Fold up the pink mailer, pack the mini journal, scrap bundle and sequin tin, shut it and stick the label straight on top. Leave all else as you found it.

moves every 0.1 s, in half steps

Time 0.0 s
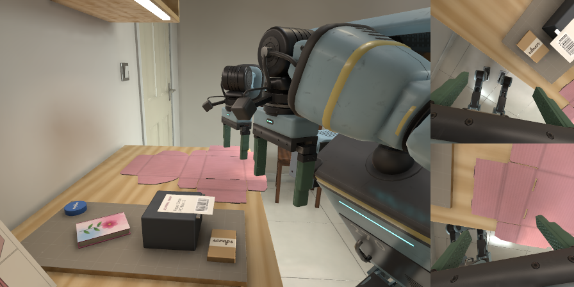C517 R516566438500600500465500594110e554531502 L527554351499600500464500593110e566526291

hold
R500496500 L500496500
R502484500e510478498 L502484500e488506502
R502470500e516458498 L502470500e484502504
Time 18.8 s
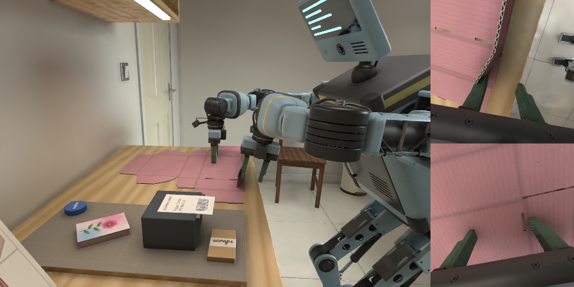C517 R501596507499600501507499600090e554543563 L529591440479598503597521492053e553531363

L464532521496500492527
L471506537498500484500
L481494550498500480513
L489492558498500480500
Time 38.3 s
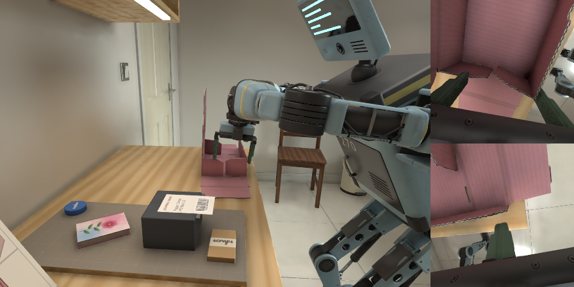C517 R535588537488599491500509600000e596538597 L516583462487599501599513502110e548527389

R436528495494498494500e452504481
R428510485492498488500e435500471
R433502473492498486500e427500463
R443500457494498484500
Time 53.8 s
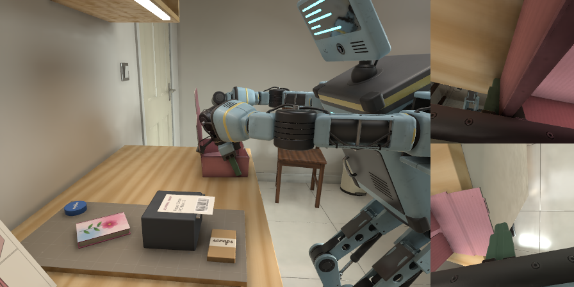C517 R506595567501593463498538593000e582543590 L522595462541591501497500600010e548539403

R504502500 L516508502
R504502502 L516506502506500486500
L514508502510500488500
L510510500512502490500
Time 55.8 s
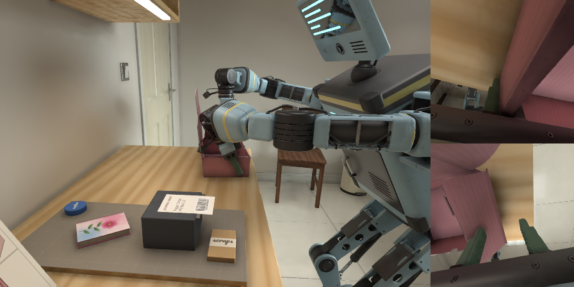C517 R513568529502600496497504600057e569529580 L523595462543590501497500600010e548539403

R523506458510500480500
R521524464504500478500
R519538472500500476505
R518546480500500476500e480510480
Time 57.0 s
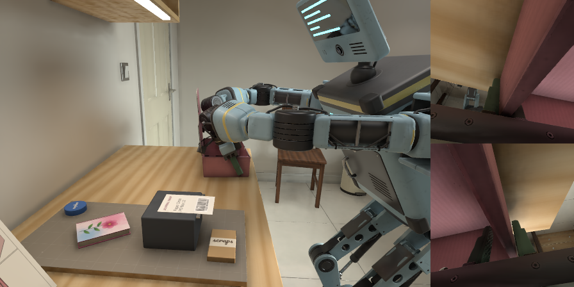C517 R523591521547588501497500600034e557537568 L523595463543590501497500600010e548539403

R498504512500500500486
R498496512
R498496512
R498498510
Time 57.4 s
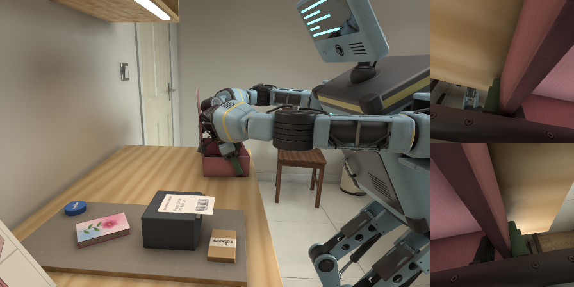C517 R523592523547588500497501600022e558537569 L523595463543590502496499600010e548539403

hold
R498498508504502500490
R498498506504502500490
R498500502502500500493
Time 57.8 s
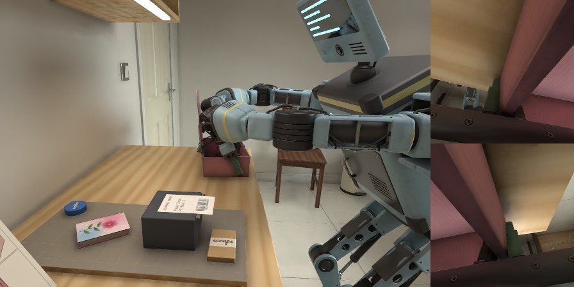C517 R523591524547588501497500600014e558537569 L523595463543590502496500600010e548539403

hold
hold
hold
R498510498
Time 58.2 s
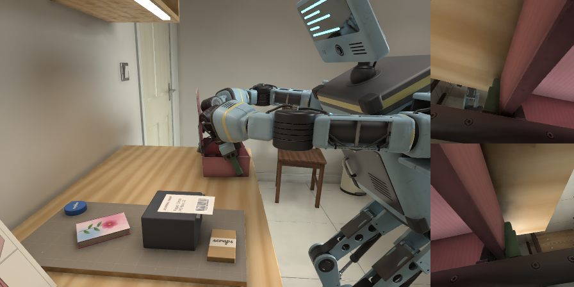C517 R523592524547588502496499600009e558537569 L523595463543590502497500600010e548539403

R498522498498502500496
R498532498500502500508
R498542498
R498542498
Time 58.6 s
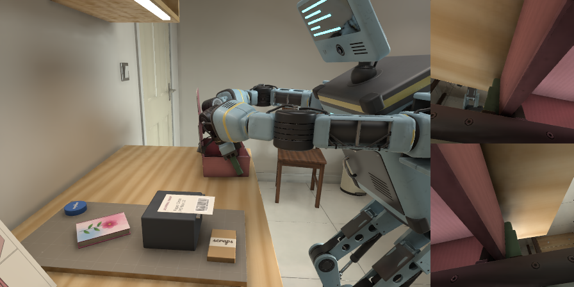C517 R522594524544590502496499600010e558537570 L523595463544590502497500600010e548540403

hold
R504528498498502490500
hold
hold
hold
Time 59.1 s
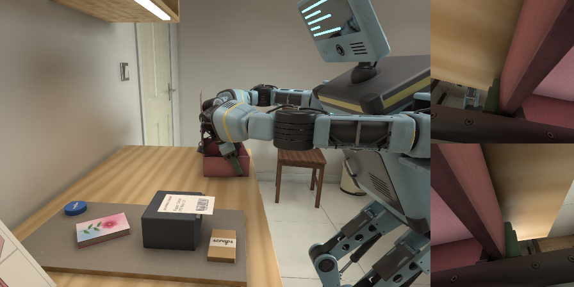C517 R522594524543590502496499600010e559538570 L523595463544590502497500600010e548540403

R504510500500502488510 L508496500500500492510
R504490502500500490518 L512480502500500494520
R504466504498500494500 L512458502500500502500
R504444504498500504510e510470510 L508438500500500514511e501450474
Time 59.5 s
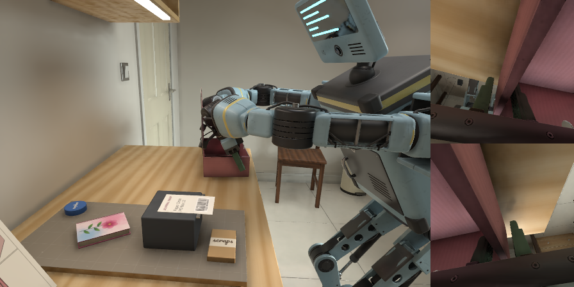C517 R522591524544590502496500600028e559537571 L525590463544590502497500600030e548537401

R506424502500500520500 L508424498498500524500e503434470
R506412502499500528504 L508418496497500528500e505430468
R506404502498500524500 L504412498500500522500e508438478
R504406502498500518500 L502414498500500514500e510444490
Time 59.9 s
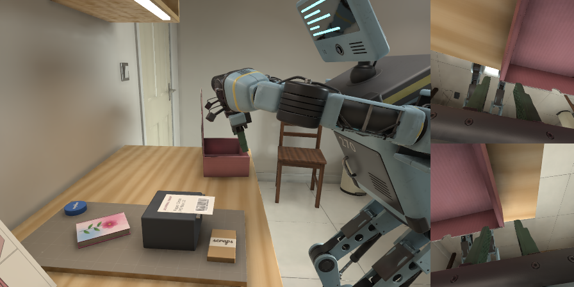C517 R524570525527596501496500600041e565528576 L526570463526597501496500600040e549523395

R502440500 L502446500500500506500
R500480500 L500482500
L498500500
hold
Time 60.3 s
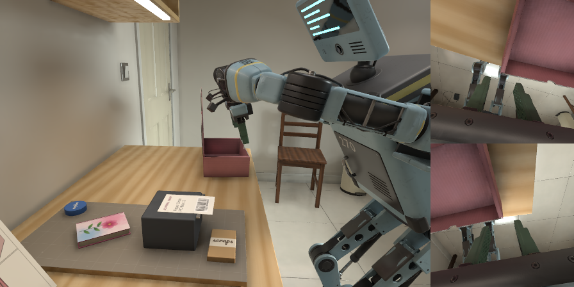C517 R524565525524597501496500600041e566524576 L526566463524597501496500600040e550519395

hold
hold
R502502500 L502502500
R504500500 L502502500
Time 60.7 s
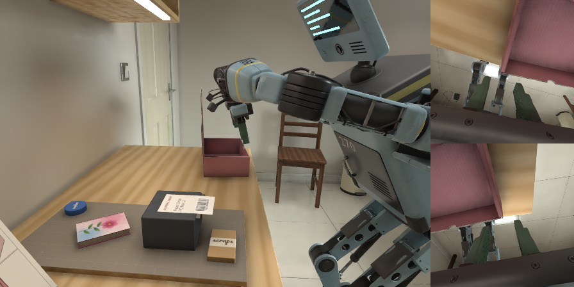C517 R524565525525597501496500600041e566524576 L527566463524597501496500600040e550519395

L502500500
hold
hold
hold
B501502496
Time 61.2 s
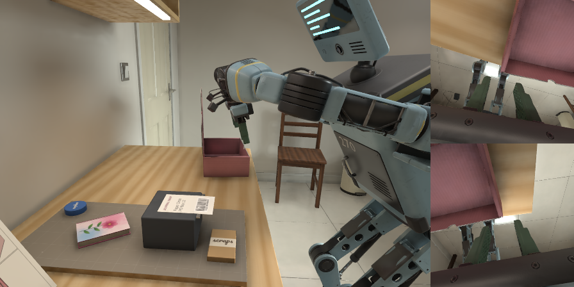C517 R524565525525597501496500600041e566524577 L527565463524597501496500600040e550519395

B502506487
B503511474
B505516460
B507521449
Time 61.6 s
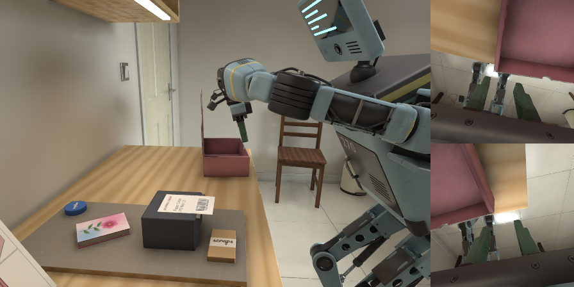C517 R528565530525597499503500600041e574524578 L527565467524597499503500600040e545519398

B509525439
B510528432
B511530427
B512531424
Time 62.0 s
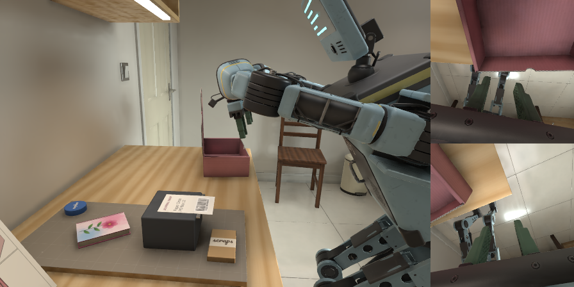C517 R541565539524597494523500597041e595524578 L527565479524597494523500597040e531519407

B512531424
B511529426
B510527431
B509525439
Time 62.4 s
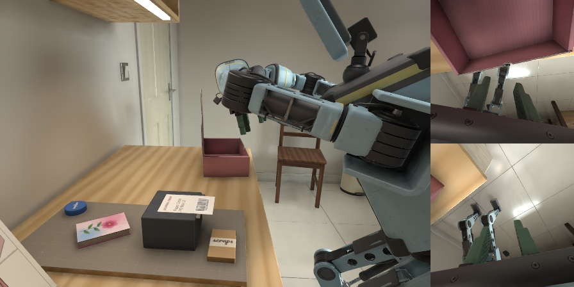C517 R559565548522597489546500589041e619524573 L531565493522597489546500589040e519519421

B508521448
B506517459
B504512471
B502506485
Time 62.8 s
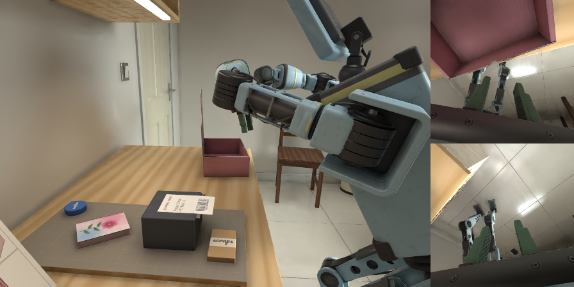C517 R567565551521597486555500584041e631524568 L533566498520597486555500583040e512519430

hold
hold
hold
R500500498
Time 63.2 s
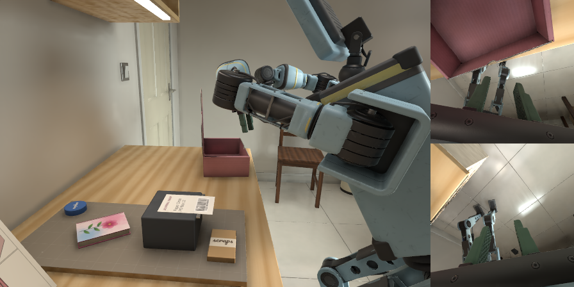C517 R568565551520597486555500583041e632524568 L533566499520597486556500583040e512519431

hold
hold
hold
L483496458500490502505
L466494413500478506511
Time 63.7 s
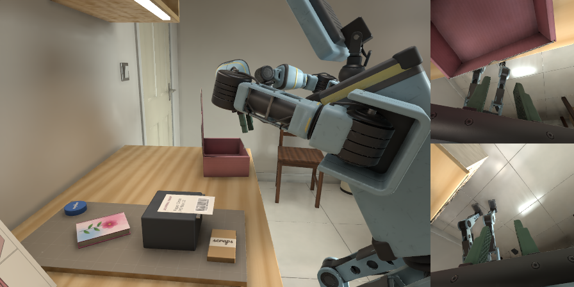C517 R568565551520597486555500583041e632524568 L533566498520597486555500583040e510519427

L458492391500472506500e440486385
L460492391500472506505e452484385
L460492393500474506500e462488387
L460492395500474506506e470494385
